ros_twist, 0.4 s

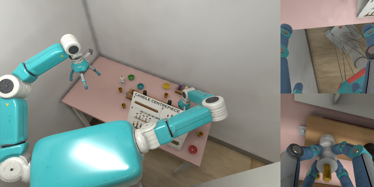R 278 -606 94, 0 0 -100, 95 31 0, 23, tips 0 -19 123, 18 0 123, 0 18 122, -19 0 123. L 419 -24 484, 0 0 -100, 0 -100 0, 126, tips 0 73 123, 73 0 123, 0 -73 123, -73 0 123. Base. Camera -189 -175 1177, 53 -13 -84, -24 -97 0

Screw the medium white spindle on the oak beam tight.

right_twist: {linear: {x: 0.000, y: 0.000, z: 0.000}, angular: {x: 0.00, y: 0.01, z: -1.99}}
right_gripper: {position: 0.009}
right_thumb: {thumb_x: 0.000, thumb_y: 0.000, thumb_z: 0.000}
right_index: {index_x: -0.003, index_y: 0.000, index_z: -0.001}
right_middle: {middle_x: 0.000, middle_y: 0.000, middle_z: 0.000}
right_ring: {ring_x: 0.000, ring_y: 0.000, ring_z: 0.000}
left_twist: {linear: {x: 0.000, y: 0.000, z: 0.000}, angular: {x: 0.00, y: 0.00, z: 0.00}}
left_gripper: {position: 0.126}
left_thumb: {thumb_x: 0.000, thumb_y: 0.000, thumb_z: 0.000}
left_index: {index_x: 0.000, index_y: 0.000, index_z: 0.000}
left_middle: {middle_x: 0.000, middle_y: 0.000, middle_z: 0.000}
left_ring: {ring_x: 0.000, ring_y: 0.000, ring_z: 0.000}
cmd_vel: {linear: {x: 0.000, y: 0.000}, angular: {z: 0.000}}
